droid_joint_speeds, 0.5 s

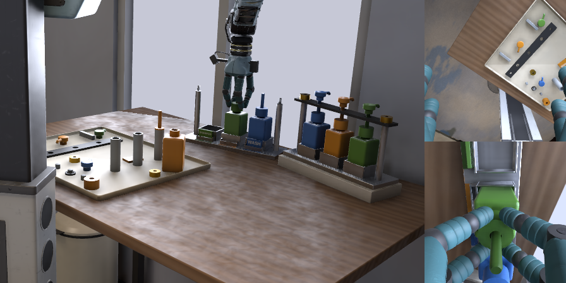R joints 78 47 -108 54 -81 63 -150, 549 -412 125, 0 0 -100, 92 -40 0, 4, tips 20 -9 130, 19 11 130, -19 11 130, -19 -11 130. L joints 114 38 -96 95 -70 98 -33, 472 144 453, 0 0 -100, 0 -100 0, 112, tips 19 66 131, 19 -66 131, -19 -66 131, -19 66 131. Torso joints 841. Base. Camera -1075 -464 478, 96 7 -28, 9 -99 6

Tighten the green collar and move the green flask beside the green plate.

[0.06, 0.00, -0.12, 0.02, 0.08, -0.05, 2.04, 1.00, 0.000, 0.011, -0.009, 0.000, -0.017, -0.015, 0.000, -0.017, -0.013, 0.000, 0.017, -0.014, 0.00, 0.00, 0.00, -0.01, 0.00, 0.00, 0.00, 0.00, 0.000, 0.000, 0.000, 0.000, 0.000, 0.000, 0.000, 0.000, 0.000, 0.000, 0.000, 0.000, -0.002, 0.000, 0.000, 0.000]
